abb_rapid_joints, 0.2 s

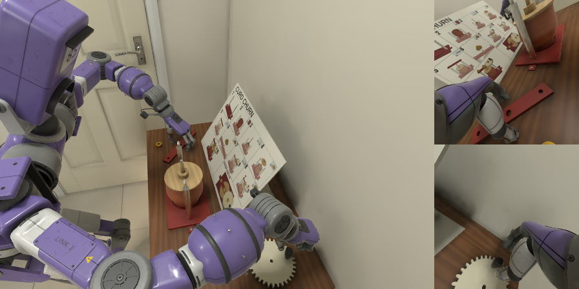R joints 122 47 -89 69 74 -58 26, 693 -303 84, -3 -1 -100, 100 1 -3, 45, tips 15 16 124, 23 77 125, 6 77 125, -10 40 66. L joints 112 80 -94 127 72 -43 12, 445 229 15, -1 0 -100, -78 63 1, 64, tips 15 -7 124, 24 -86 125, 7 -86 125, -10 -40 66. Torso joints 322. Base. Camera 431 -579 740, 15 72 -68, 98 -21 0
T_ROB_R: MoveAbsJ [122.2,47.0,-88.8,69.3,74.3,-57.8,25.9], vmax, fine, tool0;
T_ROB_R: g_MoveTo 45.3;
T_ROB_R: Set_thumb [14.6,16.5,124.1];
T_ROB_R: Set_index [23.3,76.7,125.3];
T_ROB_R: Set_middle [6.4,76.9,125.3];
T_ROB_R: Set_ring [-9.9,40.2,66.0];
T_ROB_L: MoveAbsJ [112.0,80.2,-93.6,126.8,72.3,-43.2,12.2], vmax, fine, tool0;
T_ROB_L: g_MoveTo 64.0;
T_ROB_L: Set_thumb [15.0,-7.3,124.4];
T_ROB_L: Set_index [23.6,-86.2,125.3];
T_ROB_L: Set_middle [6.7,-86.4,125.1];
T_ROB_L: Set_ring [-10.0,-40.4,66.1];
Set_torso [321.9];
Set_base [0.0,0.0,0.0];

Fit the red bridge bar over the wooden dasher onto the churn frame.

T_ROB_R: g_MoveTo 45.8;
T_ROB_R: Set_thumb [14.6,16.6,124.2];
T_ROB_R: Set_index [23.1,76.6,125.3];
T_ROB_R: Set_middle [6.5,77.0,125.4];
T_ROB_R: Set_ring [-9.9,40.2,66.1];
T_ROB_L: MoveAbsJ [111.9,80.3,-93.6,126.9,72.2,-43.1,12.3], vmax, fine, tool0;
T_ROB_L: g_MoveTo 60.4;
T_ROB_L: Set_thumb [15.0,-10.3,124.4];
T_ROB_L: Set_index [23.6,-83.2,125.3];
T_ROB_L: Set_middle [6.7,-83.4,125.0];
T_ROB_L: Set_ring [-10.0,-40.7,65.5];
Set_base [-0.1,0.0,0.0];
